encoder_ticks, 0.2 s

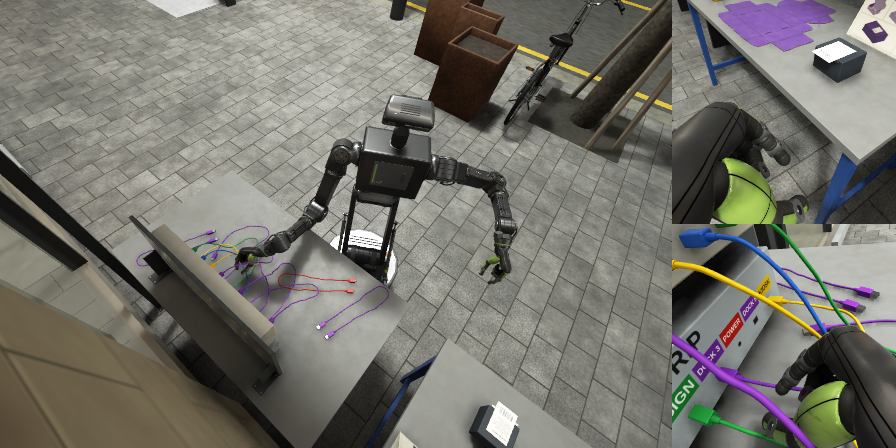R joints 20 13 20 88 -37 -73 110, 514 -562 81, 66 -33 -68, -45 -89 -1, 8, tips 15 31 124, 15 64 126, 7 44 74, -10 40 66, -22 39 59. L joints -43 58 48 122 60 -53 64, 398 460 179, 40 -44 -80, -74 -67 0, 18, tips 15 -24 124, 15 -70 125, 7 -43 74, -10 -41 66, -21 -39 59. Torso joints 457. Base. Camera 1047 -156 1310, -57 -3 -82, -16 98 8
2275,2198,2275,3055,1621,1215,3304,8,15,31,124,15,64,126,7,44,74,-10,40,66,-22,39,59,1556,2714,2595,3431,2734,1450,2777,18,15,-24,124,15,-70,125,7,-43,74,-10,-41,66,-21,-39,59,457,0,0,2048

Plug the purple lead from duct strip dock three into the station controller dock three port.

2195,2225,2323,3205,1738,1157,3166,8,15,30,124,15,64,125,6,44,73,-10,40,66,-21,39,59,1557,2714,2594,3431,2733,1450,2778,18,15,-24,124,15,-70,125,7,-43,74,-10,-41,66,-22,-39,59,458,0,0,2048
